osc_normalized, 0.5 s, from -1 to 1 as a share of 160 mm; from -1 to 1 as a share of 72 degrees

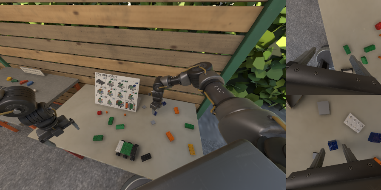R 557 -292 50, 0 0 -100, 52 -85 0, 55. L 473 295 190, 0 0 -100, 52 -85 0, 110. Base. Camera 128 -27 712, 68 -24 -70, -33 -94 0

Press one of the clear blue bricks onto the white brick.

[-0.008, 0.005, -0.180, 0.000, 0.001, 0.007, -0.01, 0.000, 0.000, 0.000, 0.000, 0.000, 0.000, -1.00, 0.000, 0.000, 0.000]
